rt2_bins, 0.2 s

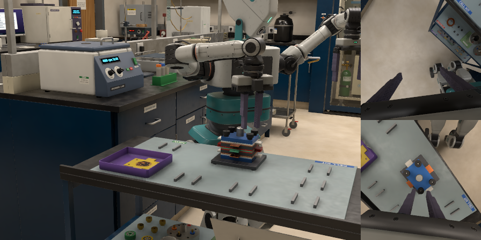R 540 -253 157, 0 0 -100, 9 100 0, 36. L 336 355 256, 0 0 -100, 0 -100 0, 128. Base. Camera 1742 -1033 521, -89 39 -24, 40 92 1

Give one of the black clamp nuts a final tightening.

0 128 128 127 128 128 131 183 128 128 128 128 128 128 0 128 128 128
